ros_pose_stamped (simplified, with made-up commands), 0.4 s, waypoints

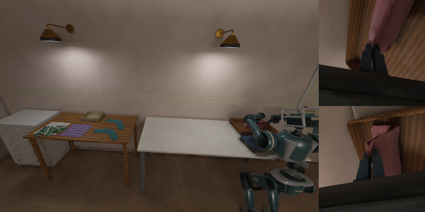R 646 -286 922, 69 0 -73, -73 0 -69, 5. L 649 -42 916, 68 0 -73, -73 0 -68, 5. Base. Camera -994 1192 1790, 92 3 -40, 5 -100 3
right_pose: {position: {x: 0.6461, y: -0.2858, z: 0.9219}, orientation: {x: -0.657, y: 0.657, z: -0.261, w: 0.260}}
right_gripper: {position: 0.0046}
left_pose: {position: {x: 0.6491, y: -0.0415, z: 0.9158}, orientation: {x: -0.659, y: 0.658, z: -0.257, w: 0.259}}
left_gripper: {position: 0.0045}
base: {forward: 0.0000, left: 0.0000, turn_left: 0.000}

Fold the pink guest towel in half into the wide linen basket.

right_pose: {position: {x: 0.6180, y: -0.2861, z: 0.8906}, orientation: {x: -0.667, y: 0.671, z: -0.230, w: 0.228}}
right_gripper: {position: 0.0000}
left_pose: {position: {x: 0.6205, y: -0.0422, z: 0.8852}, orientation: {x: -0.671, y: 0.670, z: -0.223, w: 0.226}}
left_gripper: {position: 0.0000}
